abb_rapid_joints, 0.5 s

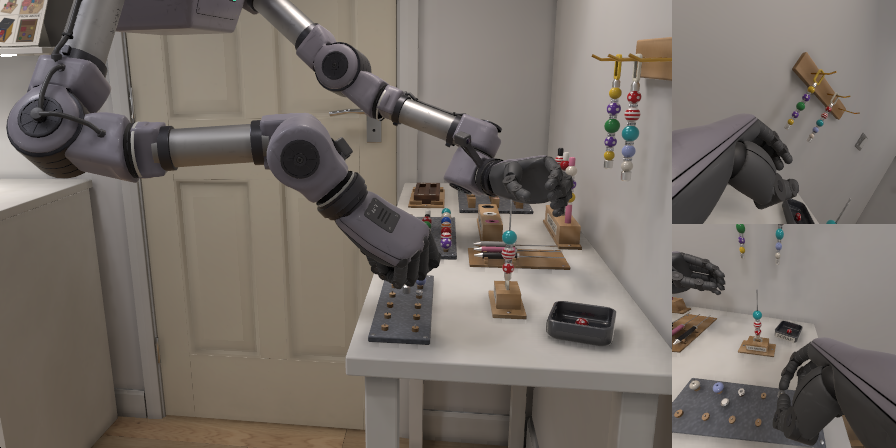R joints -14 33 110 38 -52 32, 431 -360 61, 5 44 -90, 97 -25 -7, 0, tips 16 36 108, 22 55 109, 5 44 69, -12 41 61, -27 39 55. L joints 42 -17 27 100 -43 -51, 619 -187 142, 0 -98 -19, -95 6 -29, 21, tips 15 -29 125, 22 -65 126, 5 -65 125, -12 -65 122, -32 -65 109. Torso joints 620. Base. Camera 481 -1140 338, -17 95 -25, 99 17 -2
T_ROB_R: MoveAbsJ [-14.3,33.3,109.6,38.2,-51.9,32.4], vmax, fine, tool0;
T_ROB_R: g_MoveTo 0.0;
T_ROB_R: Set_thumb [15.6,35.7,107.9];
T_ROB_R: Set_index [21.6,54.9,109.3];
T_ROB_R: Set_middle [5.0,43.7,68.7];
T_ROB_R: Set_ring [-11.5,41.2,60.7];
T_ROB_R: Set_little [-27.3,38.5,55.4];
T_ROB_L: MoveAbsJ [41.9,-17.5,27.0,100.4,-43.1,-50.9], vmax, fine, tool0;
T_ROB_L: g_MoveTo 20.7;
T_ROB_L: Set_thumb [15.3,-29.0,124.7];
T_ROB_L: Set_index [22.0,-64.8,125.5];
T_ROB_L: Set_middle [5.0,-64.7,125.4];
T_ROB_L: Set_ring [-12.4,-65.1,121.8];
T_ROB_L: Set_little [-31.9,-65.2,109.3];
Set_torso [620.5];
Set_base [0.0,0.0,0.0];

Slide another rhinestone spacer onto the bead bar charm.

T_ROB_R: MoveAbsJ [1.2,25.8,113.1,33.0,-71.5,34.5], vmax, fine, tool0;
T_ROB_R: Set_thumb [16.1,37.5,107.3];
T_ROB_R: Set_index [21.6,52.6,108.0];
T_ROB_R: Set_middle [5.0,43.7,68.6];
T_ROB_R: Set_ring [-11.4,41.2,61.0];
T_ROB_R: Set_little [-27.1,38.6,55.3];
T_ROB_L: MoveAbsJ [42.0,-17.4,26.9,100.4,-43.1,-51.0], vmax, fine, tool0;
T_ROB_L: g_MoveTo 20.4;
T_ROB_L: Set_thumb [15.3,-29.9,124.2];
T_ROB_L: Set_index [22.0,-64.7,125.1];
T_ROB_L: Set_middle [5.0,-64.8,125.4];
T_ROB_L: Set_ring [-12.6,-65.1,121.8];
T_ROB_L: Set_little [-31.8,-65.5,109.3];
Set_base [0.0,-0.1,0.0];
